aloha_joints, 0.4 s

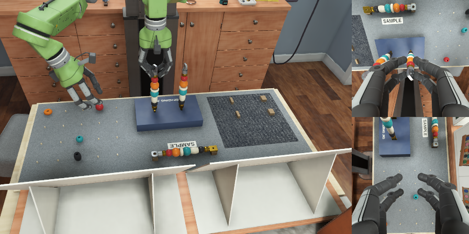R joints 17 17 75 6 73 -131 36, 585 -245 180, 0 43 -90, 100 0 0, 30, tips 18 -23 147, 18 23 147, -18 23 146, -18 -23 147. L joints -29 18 79 12 55 -141 170, 535 -50 236, 0 0 -100, -7 -100 0, 10, tips 18 12 147, 18 -14 147, -18 -14 147, -18 15 147. Torso joints 815. Base. Camera 1249 -132 757, -69 16 -71, 16 99 6
[-0.501, 0.317, 1.386, 0.214, 0.955, -2.469, 2.959, 0.08, 0.018, 0.012, 0.147, 0.018, -0.014, 0.147, -0.018, -0.014, 0.147, -0.018, 0.015, 0.147, 0.296, 0.300, 1.306, 0.105, 1.268, -2.289, 0.621, 0.24, 0.018, -0.023, 0.147, 0.018, 0.023, 0.147, -0.018, 0.023, 0.146, -0.018, -0.023, 0.147, 0.815, 0.000, 0.000, 0.000]

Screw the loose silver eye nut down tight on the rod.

[-0.502, 0.318, 1.386, 0.213, 0.956, -2.469, 2.959, 0.00, 0.018, 0.004, 0.147, 0.018, -0.007, 0.147, -0.018, -0.011, 0.147, -0.018, 0.013, 0.147, 0.296, 0.300, 1.307, 0.105, 1.268, -2.289, 0.621, 0.24, 0.018, -0.023, 0.147, 0.018, 0.023, 0.147, -0.018, 0.023, 0.147, -0.018, -0.024, 0.147, 0.815, 0.000, 0.000, 0.000]
